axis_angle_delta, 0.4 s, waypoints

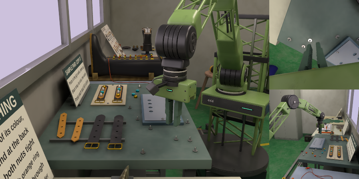R 983 157 841, 0 0 -100, -1 -100 0, 14. Base. Camera 1618 527 1181, -74 -60 -30, -63 78 0

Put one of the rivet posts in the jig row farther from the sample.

position: 0.9 1.4 -0.5; rotation: 0.56 -0.74 -0.36 0.1
base: 0.0 0.0 0.0
